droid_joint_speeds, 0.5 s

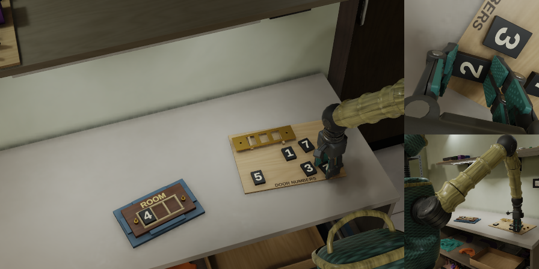R joints 133 18 11 100 -33 -39 97, 764 -279 851, -1 0 -100, 97 24 0, 49. Torso joints 579. Camera -345 388 2471, 63 -15 -76, -26 -97 -3

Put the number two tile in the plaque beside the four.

[0.06, 0.01, 0.03, 0.01, 0.00, -0.07, 0.02, 0.65, 0.000]
